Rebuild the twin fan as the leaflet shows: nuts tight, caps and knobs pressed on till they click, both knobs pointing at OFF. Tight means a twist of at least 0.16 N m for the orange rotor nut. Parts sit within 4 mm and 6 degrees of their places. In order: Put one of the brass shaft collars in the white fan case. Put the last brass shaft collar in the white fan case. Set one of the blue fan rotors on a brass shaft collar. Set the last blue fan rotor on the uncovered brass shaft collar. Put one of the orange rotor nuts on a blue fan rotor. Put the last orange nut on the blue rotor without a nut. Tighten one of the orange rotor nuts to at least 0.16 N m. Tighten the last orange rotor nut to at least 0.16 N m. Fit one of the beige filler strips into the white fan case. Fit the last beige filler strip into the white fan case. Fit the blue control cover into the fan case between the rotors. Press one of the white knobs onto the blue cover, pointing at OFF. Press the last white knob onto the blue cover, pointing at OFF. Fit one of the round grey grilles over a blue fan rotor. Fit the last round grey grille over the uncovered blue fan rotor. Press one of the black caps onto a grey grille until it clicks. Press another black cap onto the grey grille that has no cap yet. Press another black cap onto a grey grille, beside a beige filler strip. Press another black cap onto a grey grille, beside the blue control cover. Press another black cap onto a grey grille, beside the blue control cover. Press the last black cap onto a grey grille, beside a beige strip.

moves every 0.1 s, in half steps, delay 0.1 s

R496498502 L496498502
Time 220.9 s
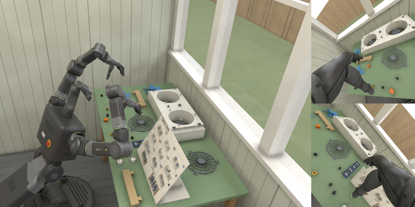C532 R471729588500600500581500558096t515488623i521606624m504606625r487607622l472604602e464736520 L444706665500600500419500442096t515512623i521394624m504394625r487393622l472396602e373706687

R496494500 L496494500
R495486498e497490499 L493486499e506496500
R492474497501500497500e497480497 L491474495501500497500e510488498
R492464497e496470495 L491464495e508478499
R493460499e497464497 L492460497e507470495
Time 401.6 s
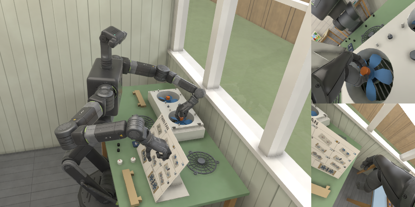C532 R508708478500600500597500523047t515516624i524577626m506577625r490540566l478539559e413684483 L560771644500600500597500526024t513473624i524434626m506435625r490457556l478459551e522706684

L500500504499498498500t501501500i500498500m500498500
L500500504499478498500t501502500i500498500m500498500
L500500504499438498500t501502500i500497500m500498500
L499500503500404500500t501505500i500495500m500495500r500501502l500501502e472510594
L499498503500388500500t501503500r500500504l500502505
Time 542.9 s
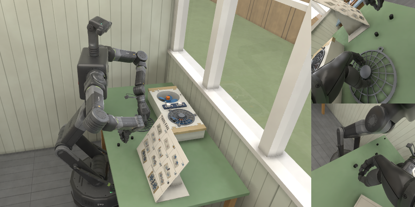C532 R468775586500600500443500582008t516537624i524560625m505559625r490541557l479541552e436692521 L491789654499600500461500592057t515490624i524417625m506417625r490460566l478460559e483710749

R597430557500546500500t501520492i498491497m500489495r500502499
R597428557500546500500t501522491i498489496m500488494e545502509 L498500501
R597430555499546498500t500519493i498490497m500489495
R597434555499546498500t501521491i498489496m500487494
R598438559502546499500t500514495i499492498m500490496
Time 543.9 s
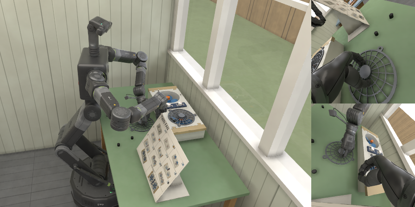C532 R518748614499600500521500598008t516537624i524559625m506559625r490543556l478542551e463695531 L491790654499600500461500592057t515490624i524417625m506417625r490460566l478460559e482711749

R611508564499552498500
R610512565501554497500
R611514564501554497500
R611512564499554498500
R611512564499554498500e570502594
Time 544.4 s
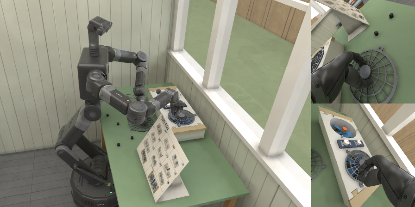C532 R547750630499600500562500578007t516537624i524559625m506559625r490543556l478542551e483697547 L491790654499600500461500592057t515490624i524417625m506417625r490460566l478460559e482711749

R611514564498554496500e565502603
R613514563498554496500e562504617
R606514562498552496500e550508620
R594514554498546496500e542506621
R577514544499538498500 L498498501
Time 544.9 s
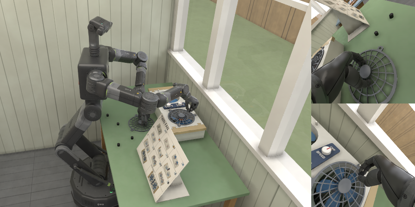C532 R574754645499600501590501544007t516537624i524559625m506559625r490543556l478542551e498698574 L491790654499600500461500592057t515490624i524417625m506417625r490460566l478460559e482711749

R558510530497528499500
R536508518497518499500
hold
R502502499t500518493i498492497m499488494
Rt499514495i498494498m500490495
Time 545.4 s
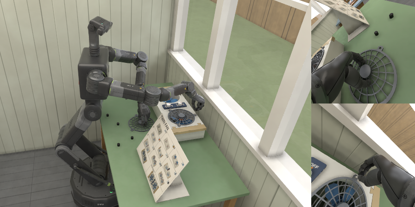C532 R585756652499600500596501527007t516537624i524559625m506559625r490543556l478542551e503699593 L491790654499600500461500592057t515490624i524417625m506417625r490460566l478460559e482711749

R498500496499500498500
Rt499515495
R498498501
hold
hold
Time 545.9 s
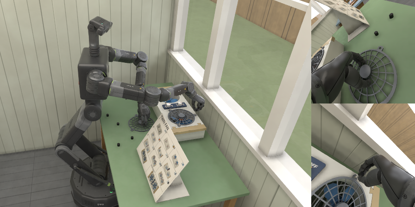C532 R585756651500600499596500527009t516535625i524559625m507559625r490543556l478542551e503699593 L491790654499600500461500592057t515490624i524417625m506417625r490460566l478460559e482711749

L497498499
R497496499 L497498497
hold
hold
R496498500
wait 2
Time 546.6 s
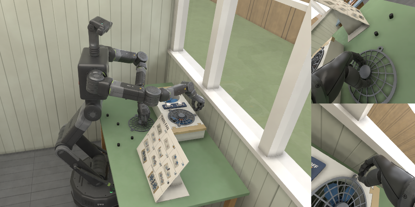C532 R585756651500600499596500527009t516535625i524559625m507559625r490543556l478542551e503699593 L491790654499600500461500592057t515490625i524417625m506417625r490460566l478460559e482711749

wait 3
Lt500495500i500505500m500505500
L498498501501502497500
Li500505500m500505500
Lt500496500i500505500m501505500
Lt500496500i500505500m501505500
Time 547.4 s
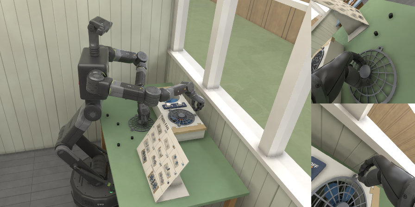C532 R585756651500600499596500527009t516535625i524559625m507559625r490543556l478542551e503699593 L491790654500600500462500592048t515485625i524422625m506422625r490460566l478460559e483711749

Lt500496500i500505500m500505500
Lt499500500i500506500m500505500
Lt500496499i499502499m500502499
Lt501486498i499505499m500504499r500500498l501500498
Lt502476495i499508498m499507497r500500497
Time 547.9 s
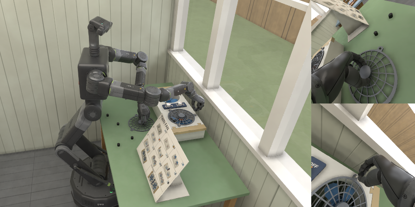C532 R585756651500600499596500527009t516535625i524559625m507559625r490543556l478542551e503699593 L491790654500600500462500592041t515484625i524428626m507428625r490460566l478460559e483711749

Lt502476495i499510498m499510497r500500497l501500497
L498494501t502476494i499513497m500512496r500500497
L498488501r500500497l500500498
L500474500r500500497l500500498
L497456499r500500497l500500498e510464502
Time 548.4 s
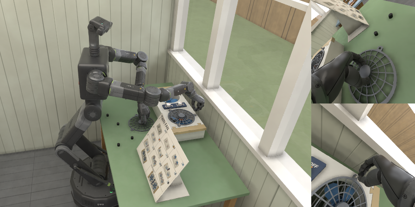C532 R585756651500600499596500527009t516535625i524559625m507559625r490543556l478542551e503699593 L491789654500600500462500592038t515481624i524428625m507427625r490460561l479460556e483710749

L497430499
L497408499r500499497l500499498
L503394503500498500500
L509390511e502406516
Ri499495498m499489494 L522400526501494502500r499499499l500499498
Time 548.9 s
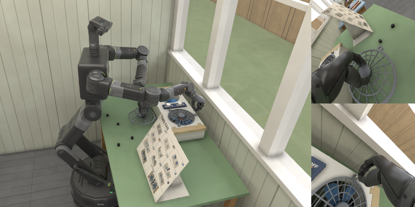C532 R585756651500600499596500527009t516535625i524559625m507559625r490543556l478542551e503699593 L491772654501600500461500592038t515481624i525428625m507427625r490459557l479459553e485697751

L534418540501492502500
L551444559500488500500
L564466575500484500500r500498499
Rt500517494 L573484586500482500500
L579492590500482500500
